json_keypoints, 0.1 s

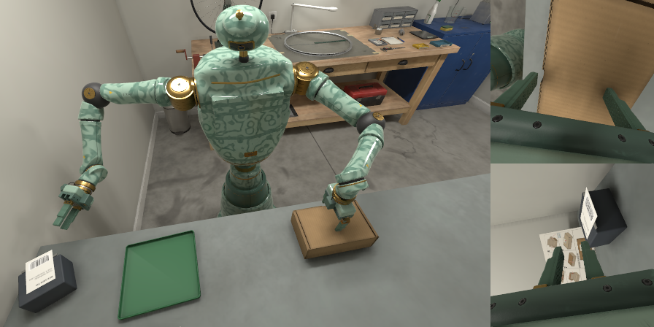R 366 -702 141, 91 -36 -18, -20 -2 -98, 28. L 502 221 93, -9 1 -100, 100 -1 -9, 102. Base. Camera 882 -159 824, -69 12 -72, 20 98 -3
{"right": {"points": [256.1, -659.1, 162.6, 370.8, -701.9, 164.1, 361.0, -702.7, 117.0]}, "left": {"points": [512.6, 218.9, 212.6, 562.8, 219.8, 87.6, 441.1, 221.3, 98.5]}, "base": [0.0, 0.0, 0.000]}

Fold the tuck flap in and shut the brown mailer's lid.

{"right": {"points": [254.8, -687.0, 162.5, 369.5, -730.5, 167.3, 358.6, -734.7, 117.6]}, "left": {"points": [513.3, 218.7, 209.1, 562.6, 220.1, 83.4, 439.6, 221.5, 96.0]}}
